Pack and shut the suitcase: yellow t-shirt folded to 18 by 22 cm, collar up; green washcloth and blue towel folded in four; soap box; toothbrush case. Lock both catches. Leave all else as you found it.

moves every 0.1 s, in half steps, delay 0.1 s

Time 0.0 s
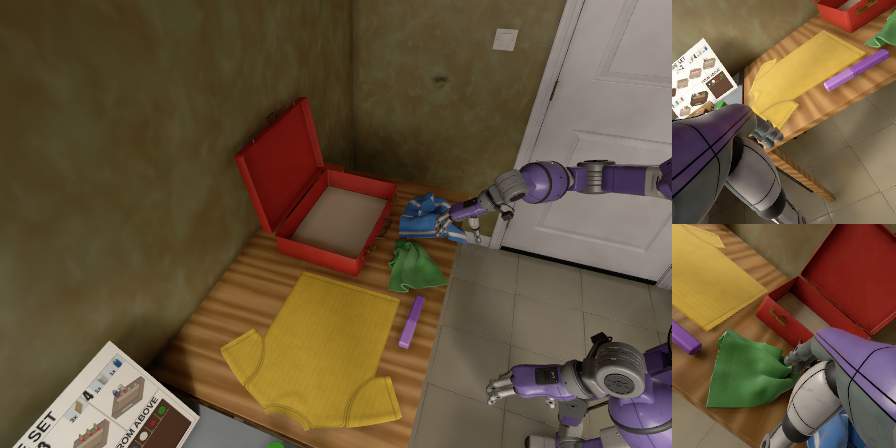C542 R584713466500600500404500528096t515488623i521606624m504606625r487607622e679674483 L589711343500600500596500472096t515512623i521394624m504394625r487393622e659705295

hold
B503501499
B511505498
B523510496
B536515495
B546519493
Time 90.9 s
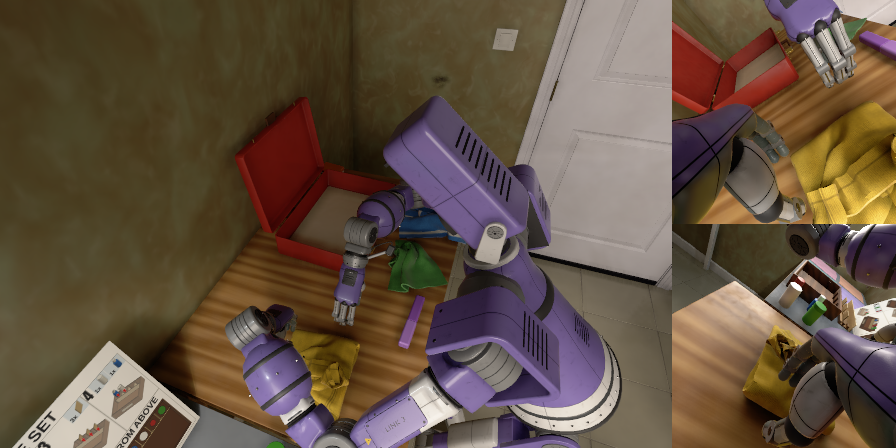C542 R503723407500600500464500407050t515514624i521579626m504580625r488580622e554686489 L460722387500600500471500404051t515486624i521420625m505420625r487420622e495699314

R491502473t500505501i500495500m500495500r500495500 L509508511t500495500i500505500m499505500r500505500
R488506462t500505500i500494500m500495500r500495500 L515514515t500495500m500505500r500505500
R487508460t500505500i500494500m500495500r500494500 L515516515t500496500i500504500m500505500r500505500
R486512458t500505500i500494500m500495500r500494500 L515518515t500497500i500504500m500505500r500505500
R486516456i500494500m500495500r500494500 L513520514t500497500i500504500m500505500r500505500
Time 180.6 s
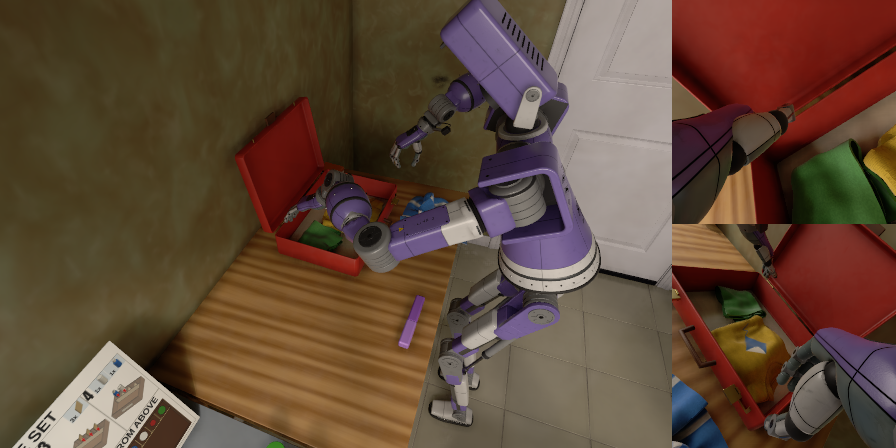C542 R555701546501600500400501495037t515521624i521572625m504573625r488573621e645630577 L473721494500600500593500463000t547424588i517426629m505438612r486431614e519668413

Lt473536495i501539497m502537456r505551451
Lt480524494m501508479
Lt492510497i500504499m500502493
Lt495503497m500500495r500500494
L512506502t498501498
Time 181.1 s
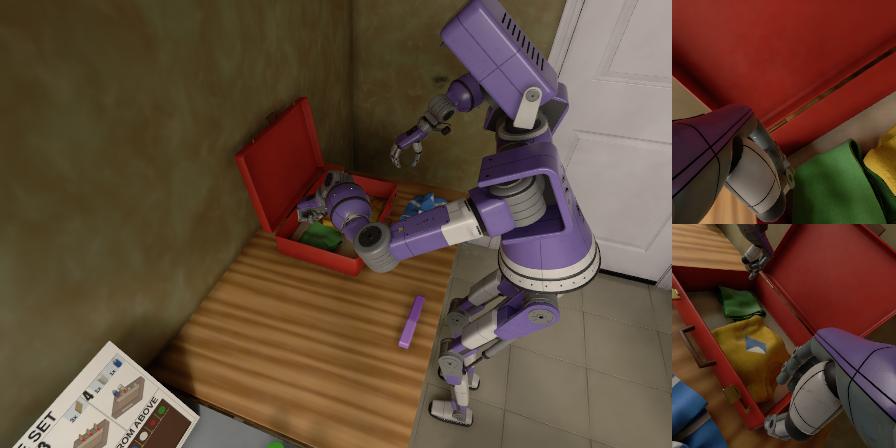C542 R555701546501600500400501495037t515521624i521572625m504573625r488573621e645630577 L473721494500600500593500463000t523455582i517451625m506457576r490460570e519668413

L532518504
L551534507t499501498
L560544507
L561554506
L559564505e520534500
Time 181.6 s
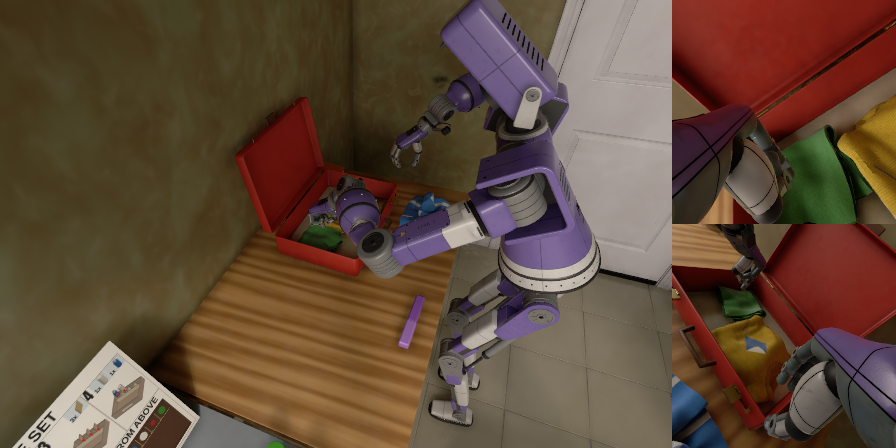C542 R555701546501600500400501495037t515521624i521572625m504573625r488573621e645630577 L487732496500600500593500463000t521456580i517452625m506456574r490460567e522675412

L545562504e519528503
L532558504
L520544502
L511524500
hold
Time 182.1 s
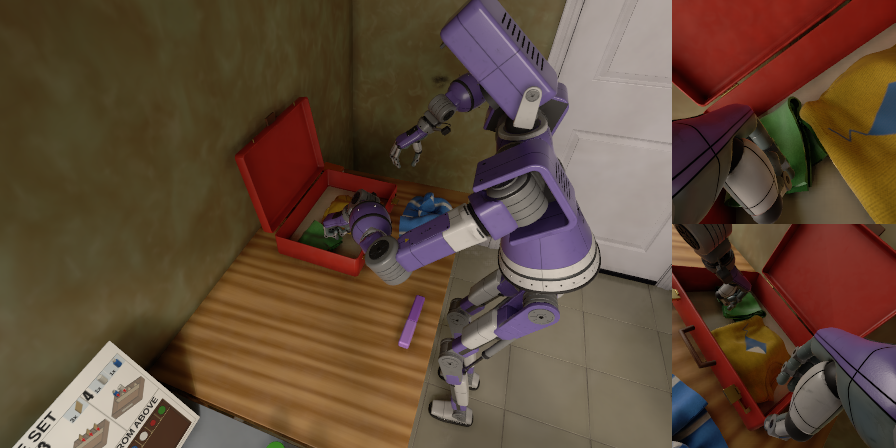C542 R555701546501600500400501495037t515521624i521572625m504573625r488573621e645630577 L493742496500600500593500463000t521456580i517452625m506456574r490460567e526681413

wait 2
L500502500
L500506500
L500510500
L503510501
L503512501
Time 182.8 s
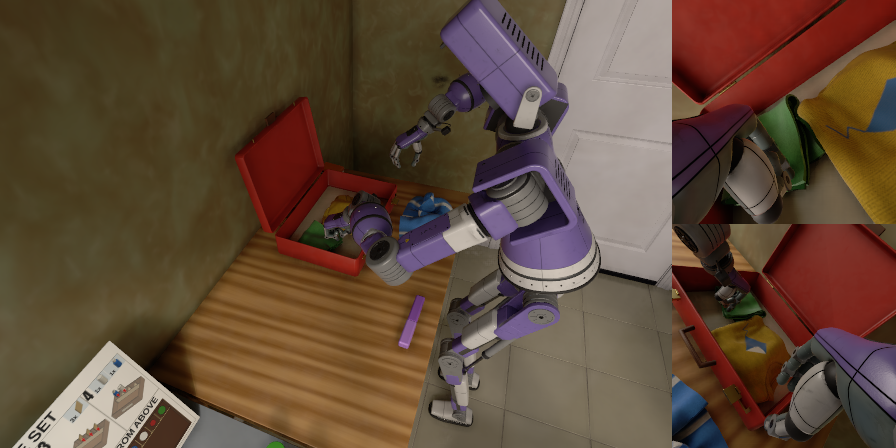C542 R555701546501600500400501495037t515521624i521572625m504573625r488573621e645630577 L493744496500600500593500463000t521456580i517452625m506456574r490460567e527681413

L502512499i500501500
L502512499
L500500500
hold
hold
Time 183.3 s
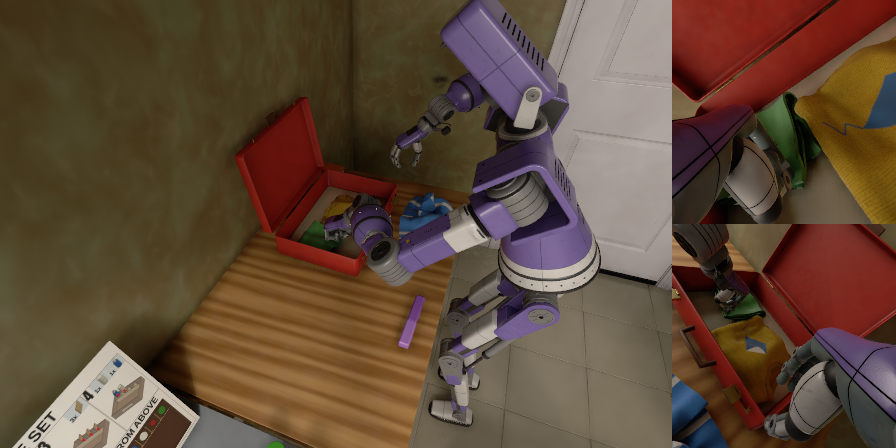C542 R555701546501600500400501495037t515521624i521572625m504573625r488573621e645630576 L493744497500600500593500463000t521456580i517452624m506456574r490460567e527682413

hold
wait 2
L503500503
L505502507499502503500
L507502510
L506502513500500500500
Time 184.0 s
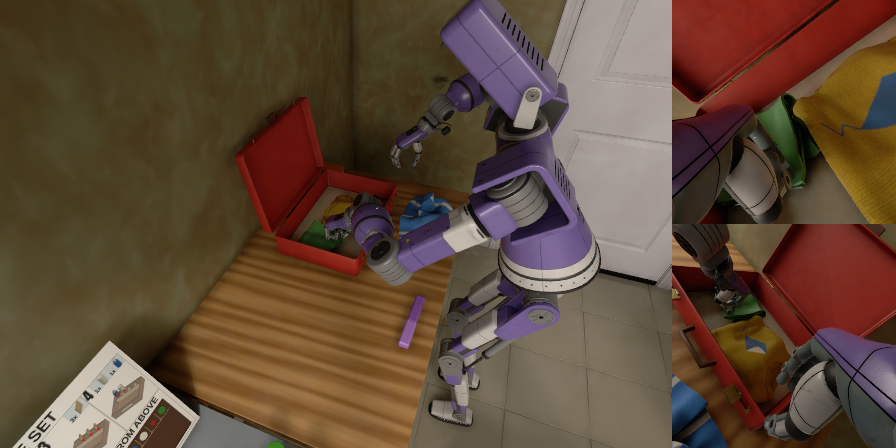C542 R555701546501600500400501495037t515521624i521572625m504573625r488573621e645630576 L494745498499600500593501462000t521456580i517453624m506456574r490460567e527682414

L504500515
L505500517
L503500518i500499500
L503502516
L498500516
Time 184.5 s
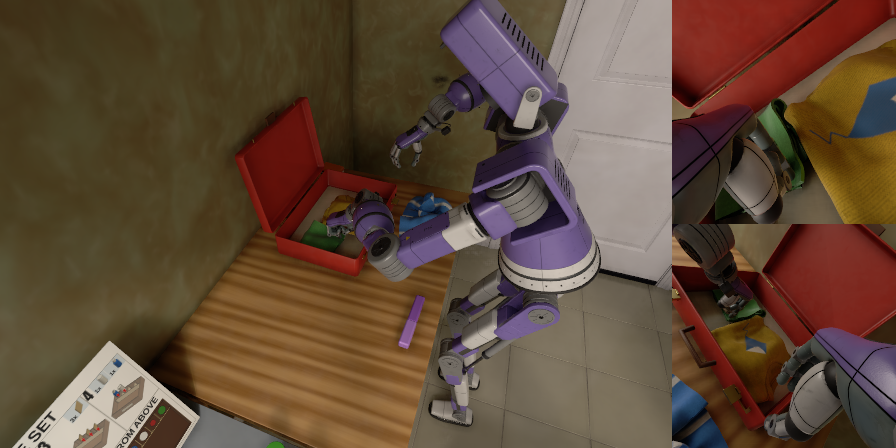C542 R555701546501600500400501495037t515521624i521572625m504573625r488573621e645630577 L495745502500600500593500462000t521456580i517453624m506456574r490460567e528682418

L497500514i499500500
L494500511
L496500511
Li500499500
L499500503i499498501
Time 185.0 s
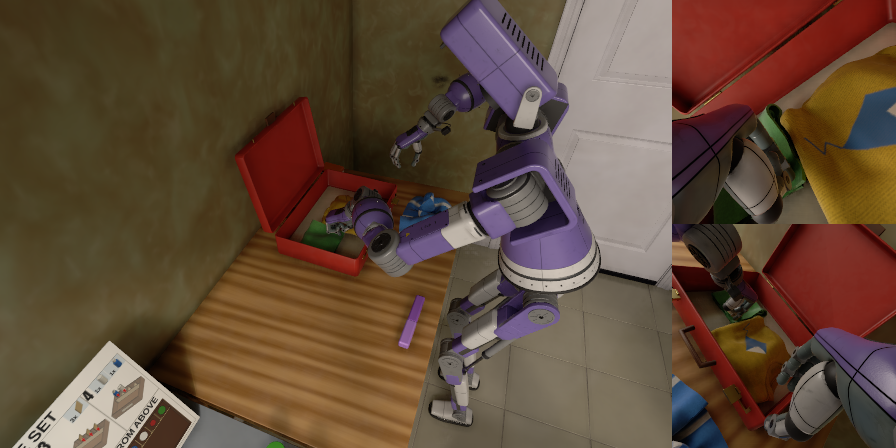C542 R555701546501600500400501495037t515521624i521572625m504573625r488573621e645630577 L494745504500600500593500462000t521456580i518454623m506456574r490460567e528682421

Li500499500
Li500501500
L499496498i500499500
L498472496
L498446494500502500500
L497426488500510500500i500499500e471466473
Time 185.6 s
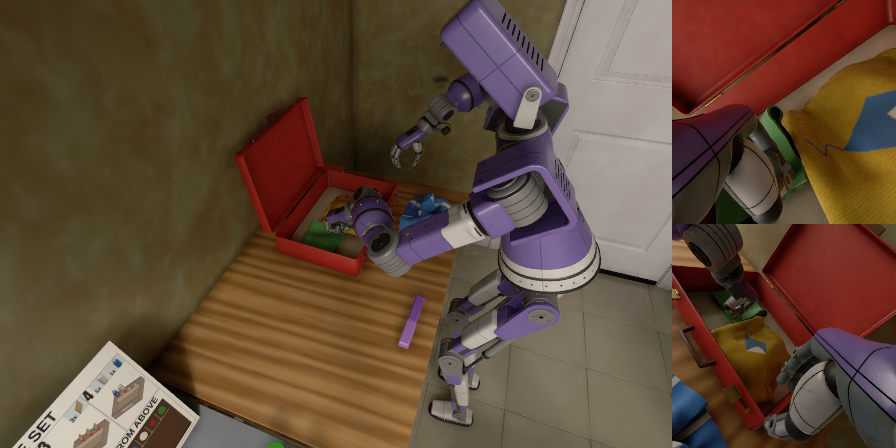C542 R555701546501600500400501495037t515521624i521572625m504573625r488573621e645630577 L494741504499600500593501462000t521456580i518455623m506456574r490460567e527681420

L497416477500520500500
L501410462499530498500t500499500i499496501
L507406449499536498500
L510412437499538498500
L512422432499536498500i500498501
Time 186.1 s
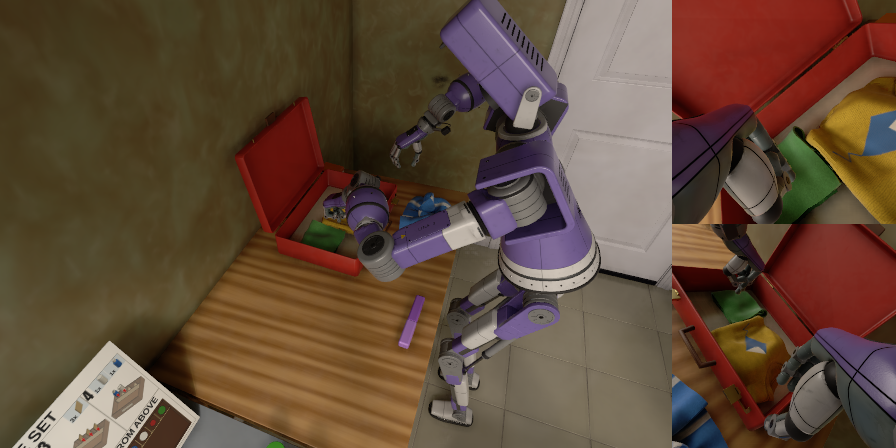C542 R555701546500600500400500495037t515521624i521572625m504573625r488573621e645630576 L494718495499600500582501443000t521456580i518455624m506456574r490460567e520669403

L514438431499530498500e492450416
L514448435500526500500
L509472459
L503490486499506498500
hold
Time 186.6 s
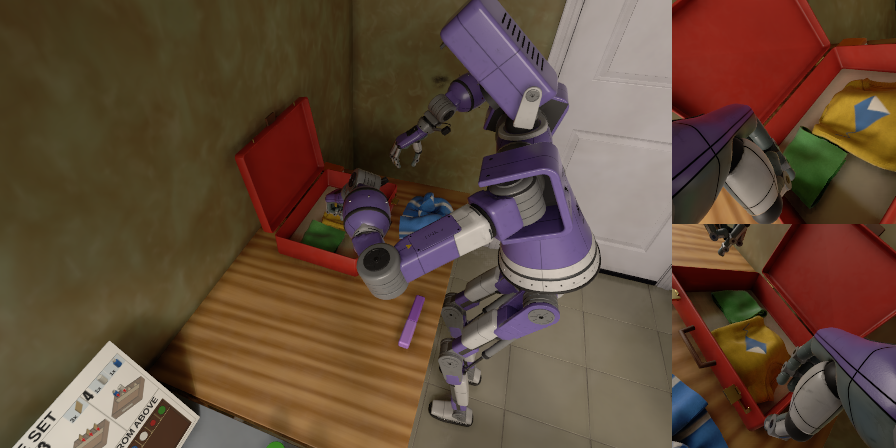C542 R555701546501600500400501495037t515521624i521572625m504573625r488573621e645630576 L497706481499600501568501427000t521456580i518453624m506456574r490460567e519661388

hold
B499500500
B492499500
B480497500
B465495500
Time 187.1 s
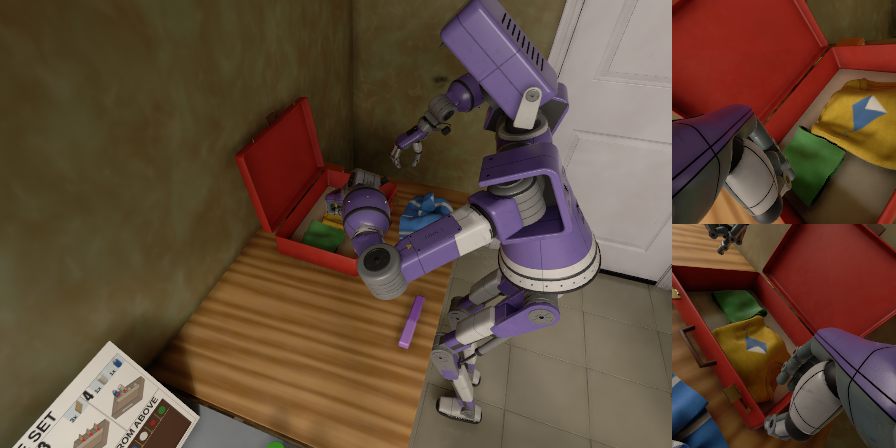C542 R556701546501600500400501495037t515521624i521572625m504573625r488573621e648630576 L498706481500600500568500427000t521456580i518453624m506456574r490460567e522661388

B451493500
B441492501
B437491501
L504498498 B439491500
B442492500
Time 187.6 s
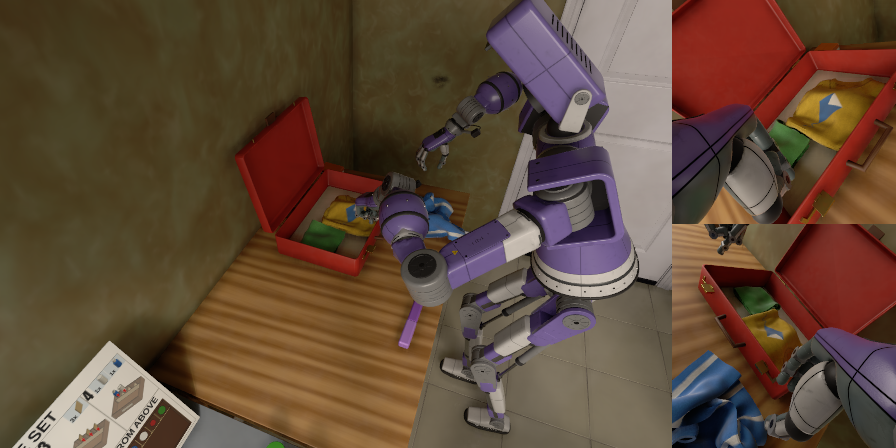C542 R583701539500600500400500494037t515521624i521572625m504573625r488573621e676630569 L526706475500600500568500427000t521456580i518453624m506456574r490460567e551661381

B452493500
B463495501
B477497500
hold
hold
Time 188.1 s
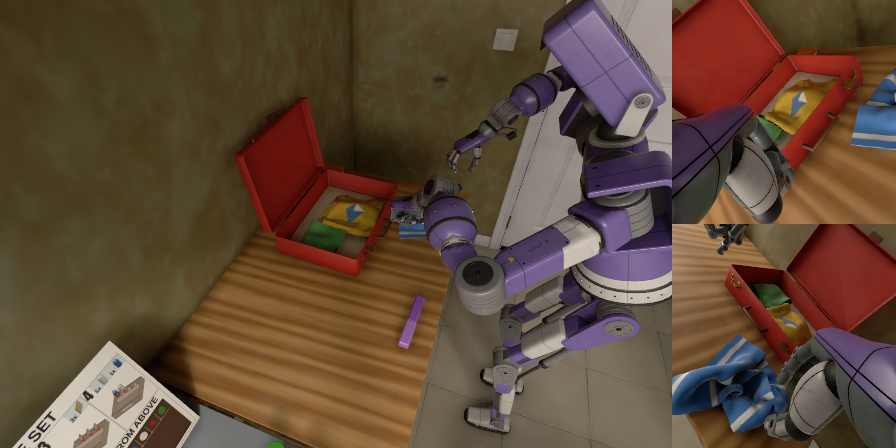C542 R604700535500600500400500494037t515521624i521572625m504573625r488573621e693630566 L546706470500600500568500427000t521456580i518453624m506456574r490460567e568661377

hold
hold
hold
hold
hold
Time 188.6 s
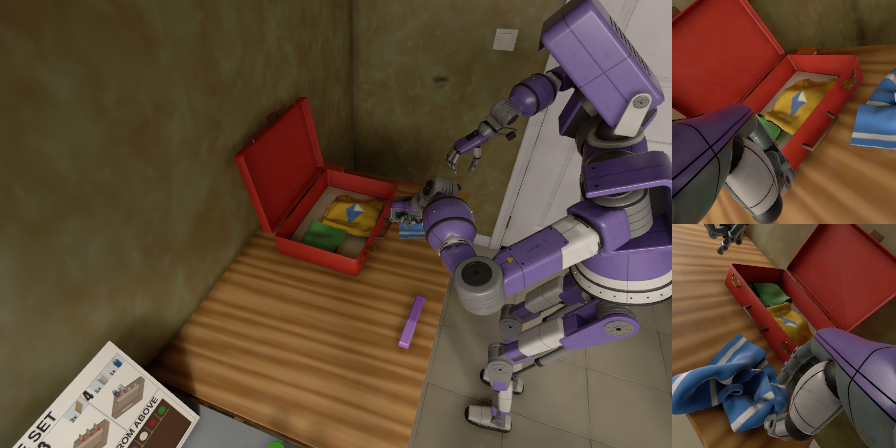C542 R603701535500600500400500494037t515521624i521572625m504573625r488573621e692630566 L545706471500600500568500427000t521456580i518453624m506456574r490460567e567661377

hold
hold
hold
Li499498500
Lt499500510i499488503m500500506r500500501
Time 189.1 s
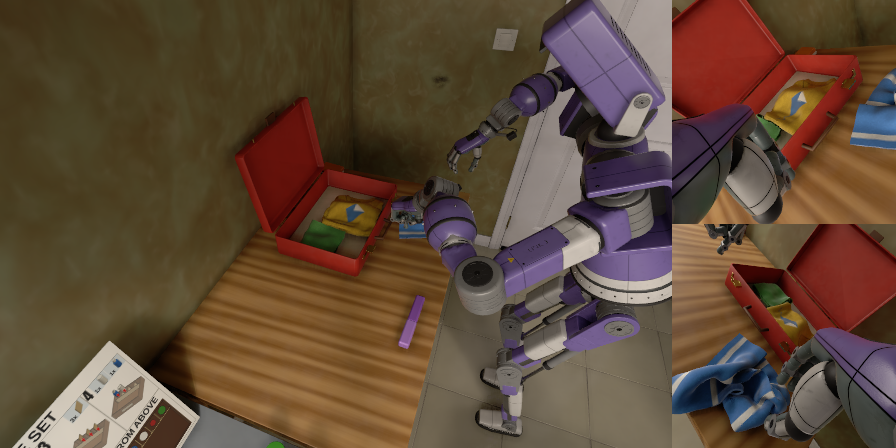C542 R603701535501600500400501494037t515521624i521572625m504573625r488573621e692630566 L545706471500600500568500427000t521456580i517453624m506456574r490460567e567661377

Lt497512533i499469504m499492527r500500517
Lt495539543i501457503m498465546r498485543
Lt495551531i503454497m498442541r498454552
Lt497542511m499447522r497440536
Lt499523499i503482496m500471505r500454512
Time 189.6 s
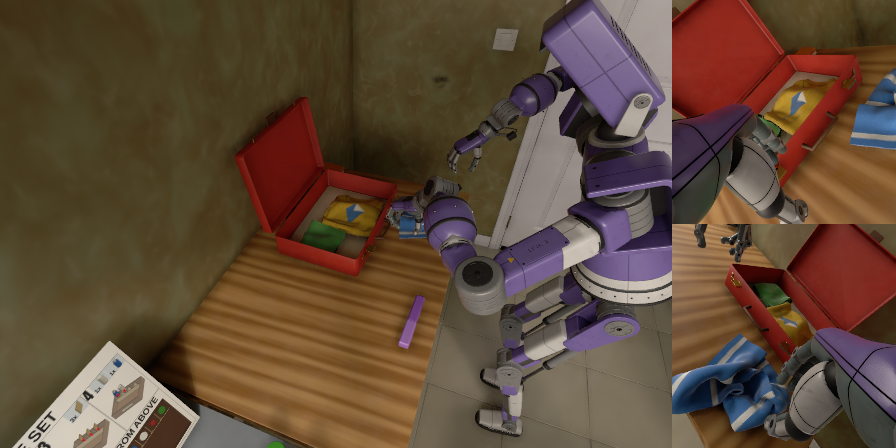C542 R602701535501600500400501494037t515521624i521572625m504573625r488573621e692630566 L545706471500600500568500427084t515503625i519404627m504405626r487420623e567661377

Lt500509498m500489500r500476500
Lr500488498
Lt500499500i501500500m500499499r500496499
L502500504500504500500t500490501i500506500m500506499r500506499
L503500512500512500500t500487501i500512501m500511500r500511500
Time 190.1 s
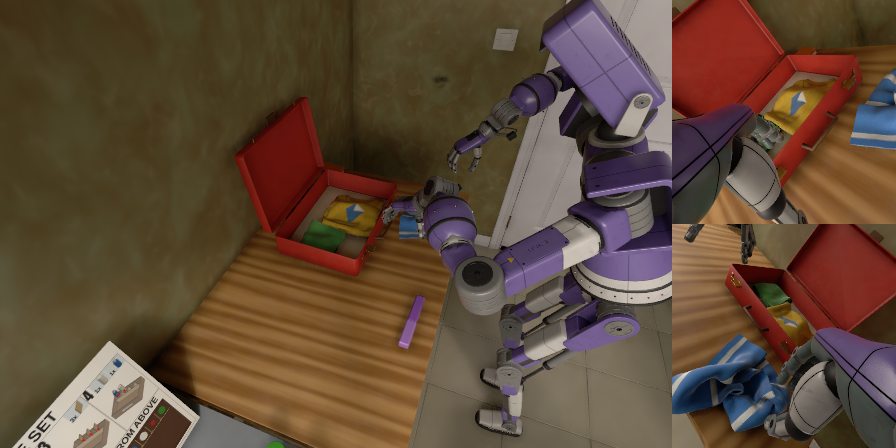C542 R602701535501600500400501494037t515521624i521572625m504573625r488573621e692630566 L545706471500600500567500425091t515505624i521401626m504398625r488400622e567661377

L505502517501518502500t500486500i500511500m500512500r500511500
L506504519503520501500t500488500i500511500m500512500r500511500
L507508521502520499500t500487500i500511500m500512500r500511500
L507510521502522499500t500487500i500511500m500512500r500511500
L508512525503524501500t500494500i500511500m500512500r500511500
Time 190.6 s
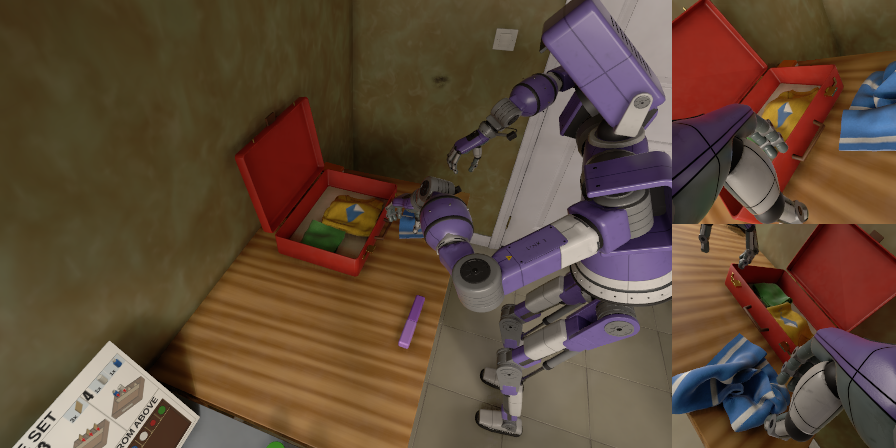C542 R602701535501600500400501494037t515521624i521572625m504573625r488573621e692630566 L547707476500600501553501415055t515487624i521417626m504416625r488416622e566661380

L507516527503524501500t500497500i500504500m500505500r500505500
L509520531501526502500t500498500i500504500m500505500r500505500
L510524535503530501500m500501500
L511528537503532501500t500490499i500507499m500503500
L512532538503532501500t500499500i500502500m500501500
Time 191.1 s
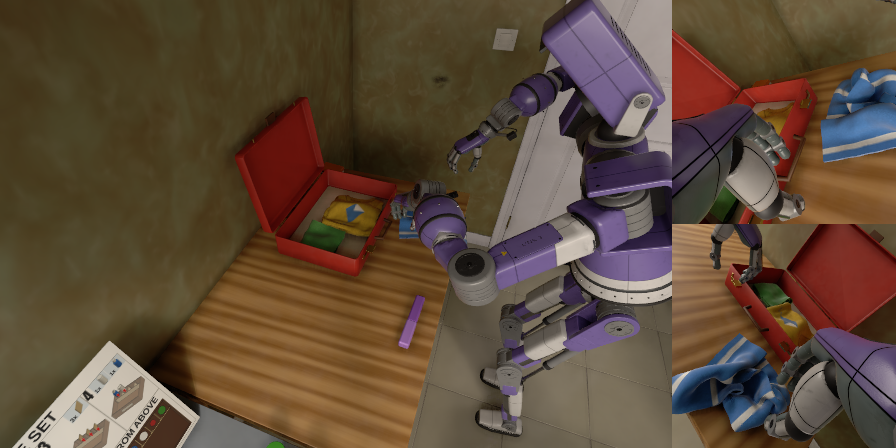C542 R602701535501600500400501494037t515521624i521572625m504573625r488573621e692630566 L549713484499600503531503405041t515481624i521426625m504424625r488424622e566663386

L510534539503532501500i500499500
L511536541503532501500
L511540541503532501500
L513540540503530501500
L511540541502528499500
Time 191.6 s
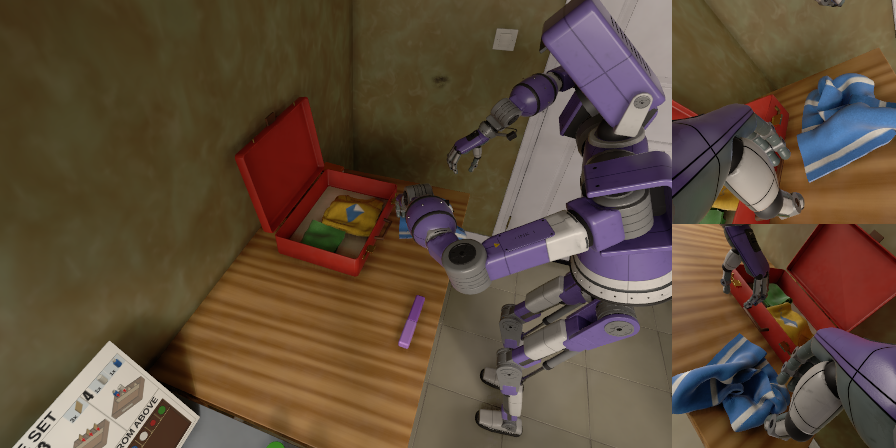C542 R602701535501600500400501494037t515521624i521572625m504573625r488573621e692630566 L552722495500600505503505400042t515482624i521425626m504424625r488424622e566666396

L510544544502526499500
L508548544503522501500
L507552543503518501500
L505554533503516501500e518520551
L503554523503514501500
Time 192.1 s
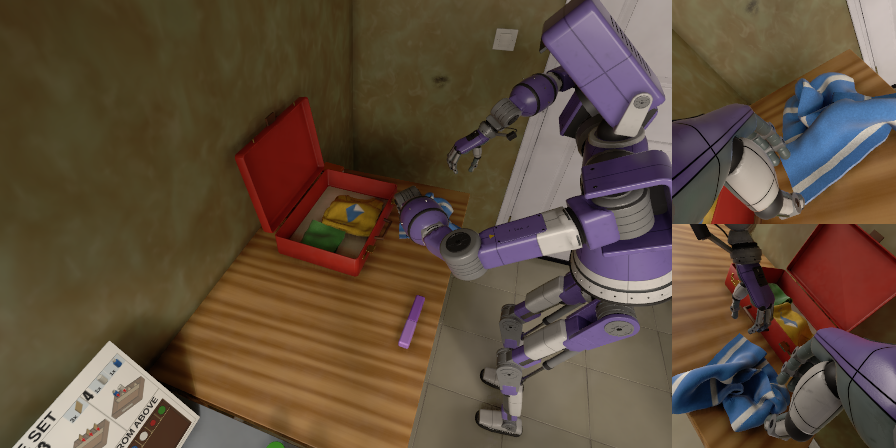C542 R602701535501600500400501494037t515521624i521572625m504573625r488573621e692630566 L554736506501600507482507402042t515482624i521425625m504424625r488424622e569672411

L500550511501510502500
L500550504
L500536500
L500518500
hold
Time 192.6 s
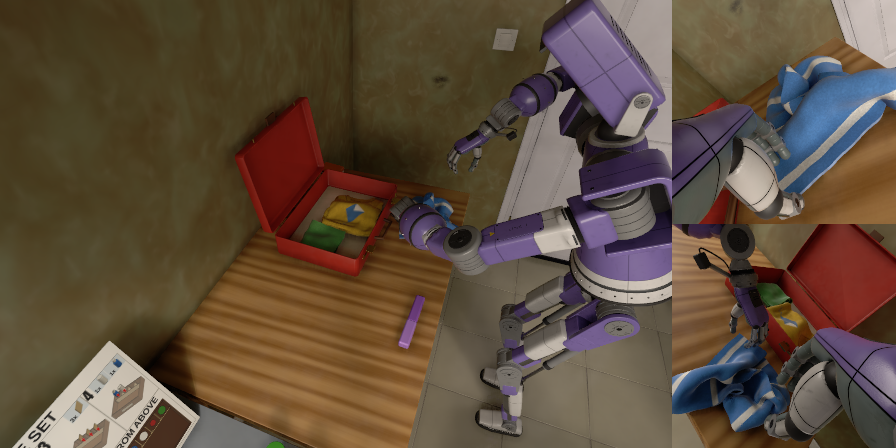C542 R602701535501600500400501494037t515521624i521572625m504573625r488573621e692630566 L554745507501600507479507402042t515482624i521425625m504424625r488424622e573676416

hold
hold
L500504500
L500508500
L501510502
L498510501
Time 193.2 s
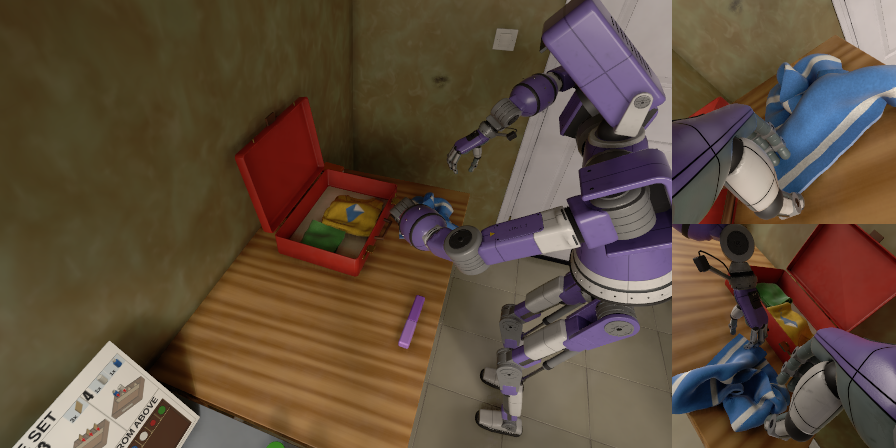C542 R602701535501600500400501494037t515521624i521572625m504573625r488573621e692630566 L554746507501600507479507402042t515482624i521425625m504424625r488424622e574677417

L498510501499500498500
L498508501
hold
L500504500
Lt499500500
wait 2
L501504502498500501500t499495500i500505500m500505500r500506500
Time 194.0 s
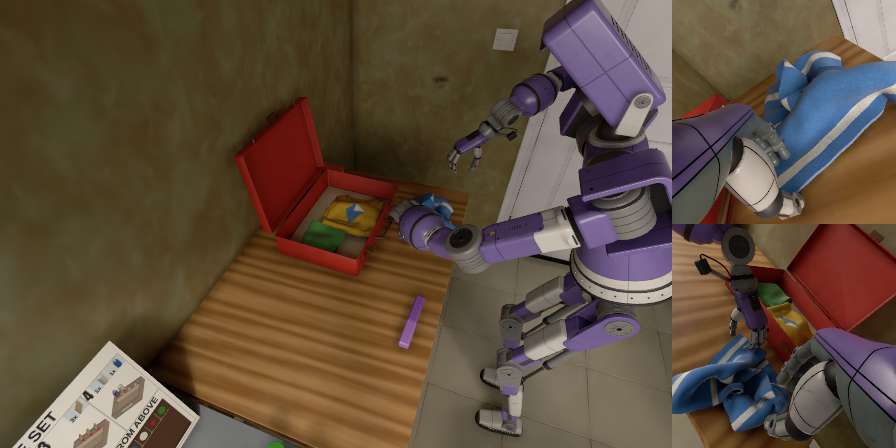C542 R603701535501600500400501494037t515521624i521572625m504573625r488573621e692630566 L554748507502600506479507402042t515482624i521425625m504425625r488424622e574677418

L502504504496500502500
L502504506496500502500t500495500i500505500m500505500r500506500
L502504504t500496500i500506500m500505500r500506500
L501504502t500496500i500505500m500505500r500506500
L499504503t500496500i500506500m500504500r500506500
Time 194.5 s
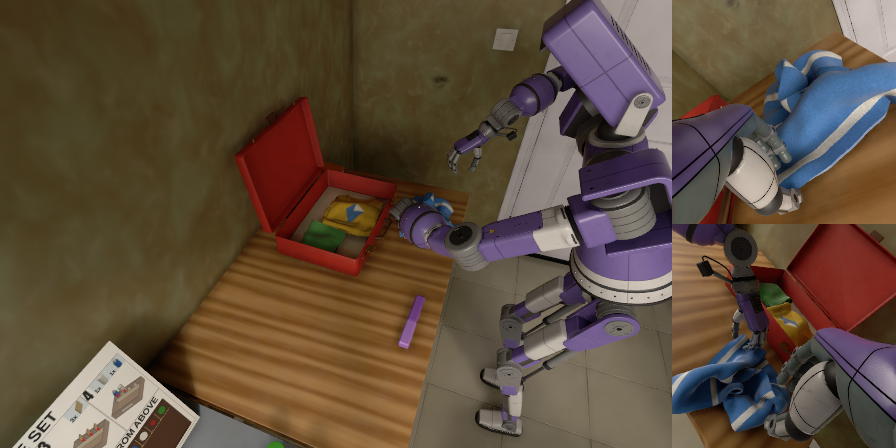C542 R603701535501600500400501494037t515521624i521572625m504573625r488573621e692630566 L554748509501600505479505402029t515475624i521432626m504432625r488434622e575677420

L499504503t500495500i500506500m500505500r500506500
L501504502t500495500i500506500m500504500r500506500
L501504502t500495500i500506500m500504501r500506500
L502504504t500495500i500507499m500504500r500506500
L502504504t500495500i500507499m500505500r500506499
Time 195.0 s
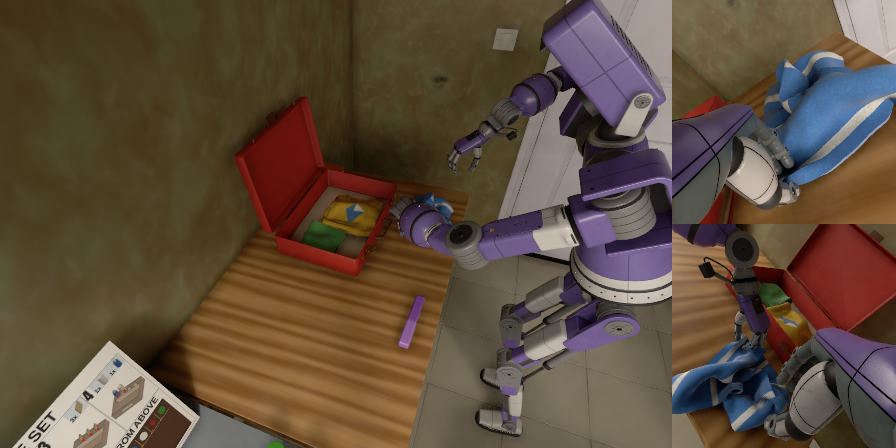C542 R603701535501600500400501494037t515521624i521572625m504573625r488573621e692630566 L555747510501600505479505402014t515468625i521440626m504439625r488443622e575677421

L501504502t500495500i500507500m500505500r500506499
Lt500495500i500505500m500505500r500506500
Lt500494500i500506500m500505500r500505500
Lt500493500i500507499m500506500r500504500
L499506498t500492499i500508498m500506499
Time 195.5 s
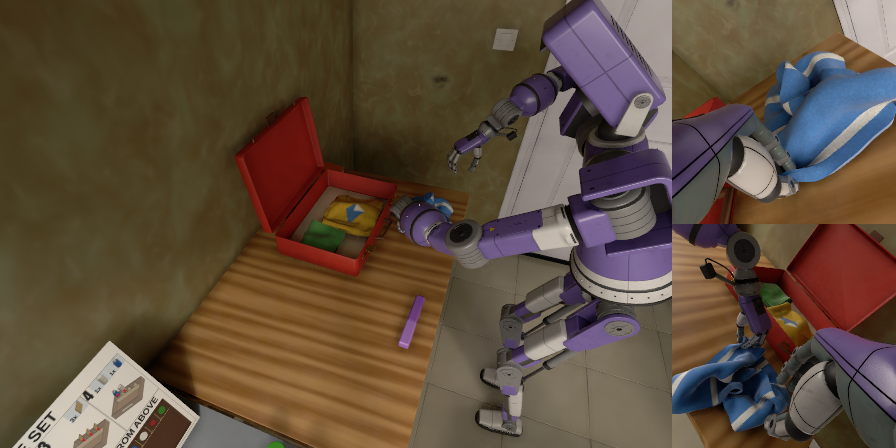C542 R603701535501600500400501494037t515521624i521572625m504573625r488573621e692630566 L555747510501600505479505402004t516465626i521447627m504444627r487452622e575677422

L499506498t500496499m500508499
Lt500486495i499509497m500505497
Lt501477492i498513495m501507496
Lt502470488i498517493m501508495
hold
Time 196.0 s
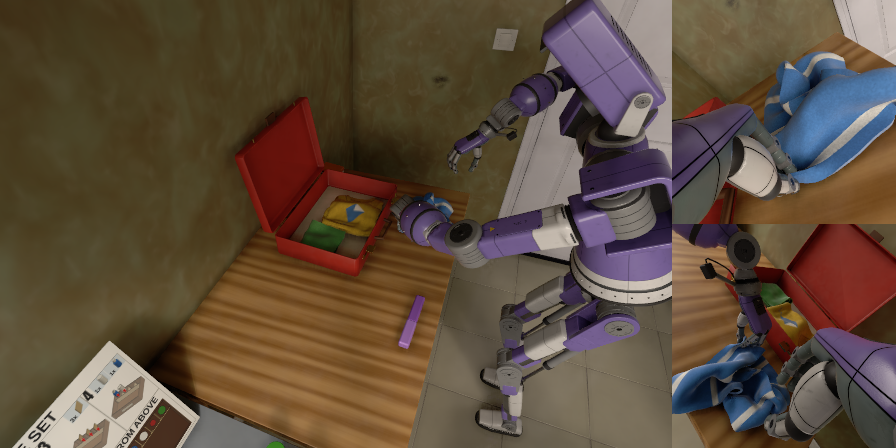C542 R603701535501600500400501494037t515521624i521572625m504573625r488573621e692630566 L555747510501600505479505402001t516464626i520448626m504447625r487453622e575677422

hold
R488512492500508500500t500497500i500503500m500503500r500503500 L493490490498498501500
R476526484500514500500 L488474483498496501500
R469532478500520500500m500502500 L482462479498494501500t502471488
R471532478501522502500 L482458477
R476532473501524502500 L479458472497494499500e475474463
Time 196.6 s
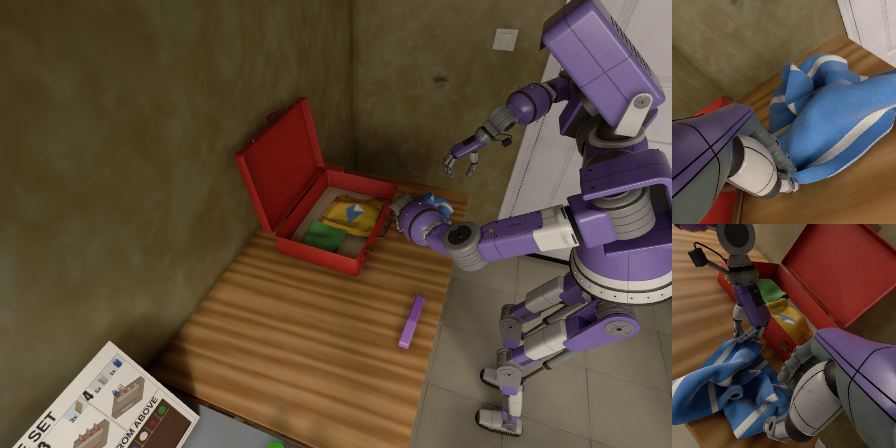C542 R598706532501600499400501505042t515518624i521575625m504575625r488575621e688649565 L552742507500600504482504402001t516464626i521448626m504447625r487453622e571674416

R479532470503522501500 L477462466497490499500e476474460
R482530464502522499500 L472464460497486499500e479476455
R484530461502522499500 L470466454498484501500e483478451
R485530461500522500500 L468468451497484499500e486480447
R485530461500522500500 L464468446500482500500e488480446
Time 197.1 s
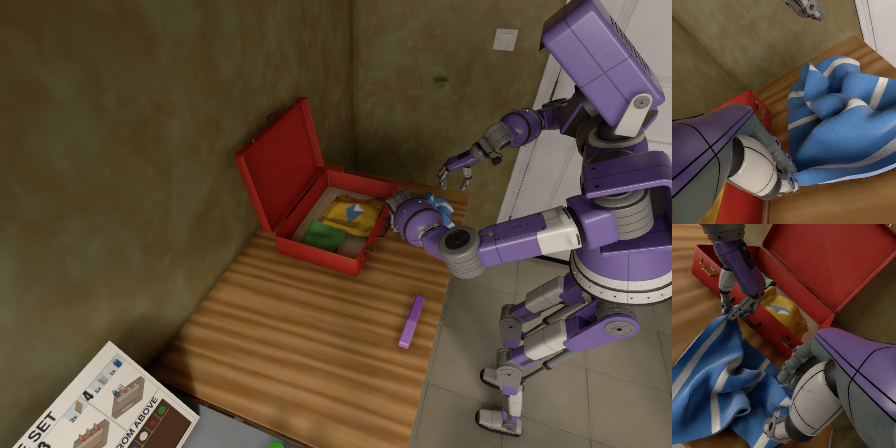C542 R593714524500600500403500525042t515518624i521575625m504575625r488576621e679672558 L546732497500600502493502400001t516464626i521448626m504447625r487453622e566668404

R488530462500520500500 L462472442499482498500
R489524463502520499500 L464474441497482499500
R490522465500518500500 L464480441497482499500
R489516470500518500500 L468484444498484501500
R490514472500516500500 L468490446498486501500
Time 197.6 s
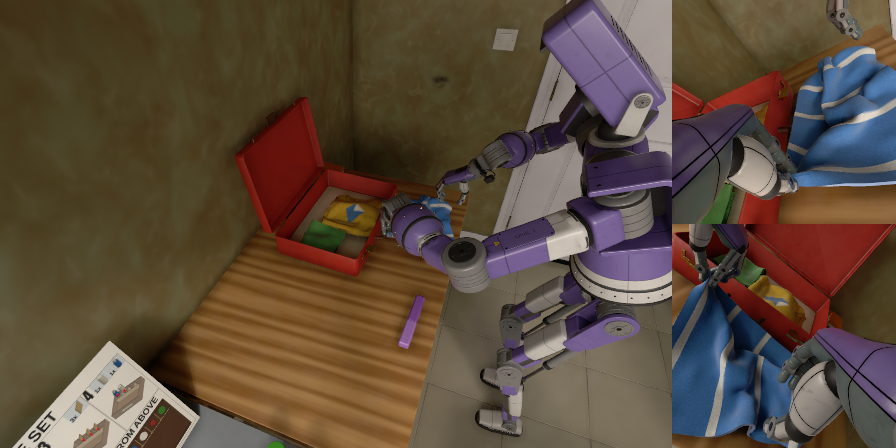C542 R590720514500600500409500542042t515518624i521575625m504575625r488576621e672686548 L536725482500600501509501400001t515463626i521448626m504447625r487453622e565664390

R492510475502514499500 L471492452497488499500
R493508479502514499500 L471496452497488499500
R494506481500512500500 L475496456498490501500
L486500473
R500500496500502500500 L494500492500498500500
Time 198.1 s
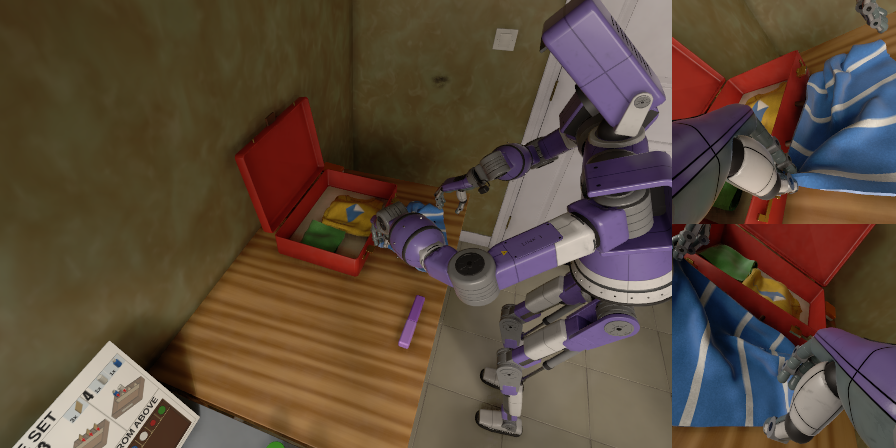C542 R588722508500600500415500553042t515518624i521575625m504575625r488576621e667692541 L529724470500600499519500402001t515463626i521448626m504447625r487453622e566662382

hold
R500500500
hold
hold
R492506475501508502500
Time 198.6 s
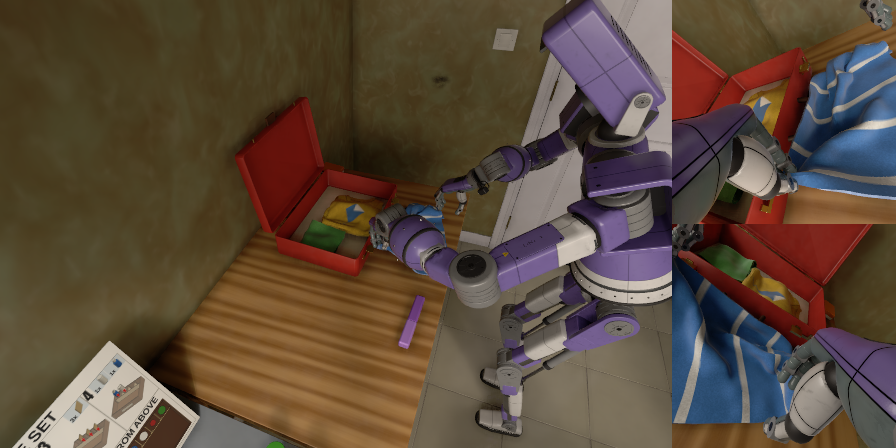C542 R588722508500600500415500553042t515518624i521575625m504575625r488576621e666693541 L529724470500600499519500402001t515463626i521448626m504447625r487453622e566662382

R485510450501518502500
R480514432501524502500 L499500498
R480516432503526501500e444538426
R478520429503530501500e444534420
R477522425502532504500e446530410
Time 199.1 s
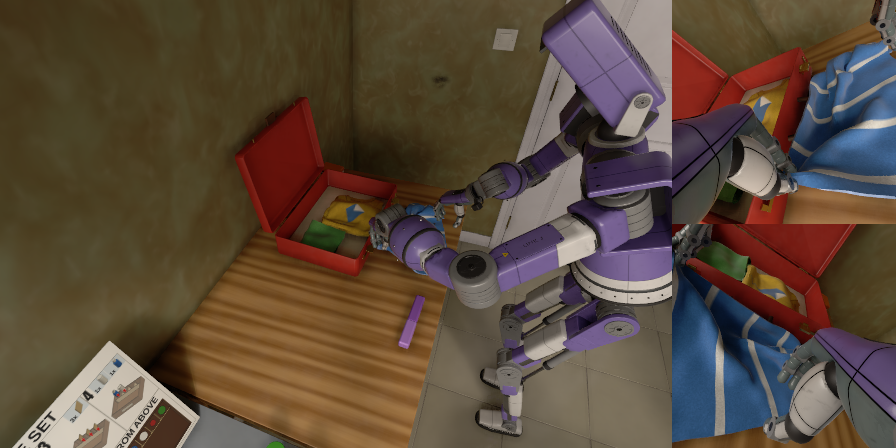C542 R583726491499600501430498571042t515518624i521575625m504575625r488576621e654702524 L529724470500600499519499402001t515463626i521448626m504447625r487453622e566662382

R475524421502534504500e462530390 Le497492499
R475526421503536503500e481532363
R479526420503538501500e493524346
R482526423503538501500e493510357
R485526428503536503500e489496378
